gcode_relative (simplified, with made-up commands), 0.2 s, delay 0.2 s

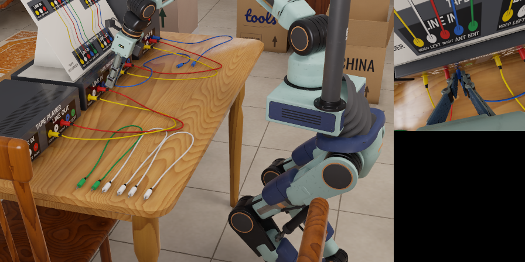R 609 219 813, 41 9 -91, 21 -98 0, 11. Base. Camera -494 1634 1571, 43 -77 -47, -88 -48 -1

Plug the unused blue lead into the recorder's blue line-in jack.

G91 G1 X0.6 Y0.1 Z-0.1 A-0.1 B-0.1 C-0.1 S5.5
